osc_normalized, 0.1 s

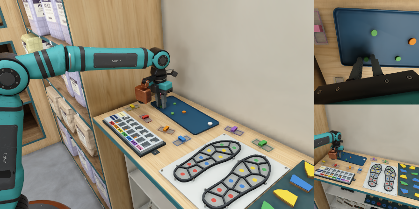R 789 -15 19, 0 0 -100, 31 -95 0, 23. Camera 327 -867 523, 41 79 -46, 87 -49 -7

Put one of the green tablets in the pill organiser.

[-0.002, 0.000, 0.002, 0.000, 0.000, 0.000, 1.00]
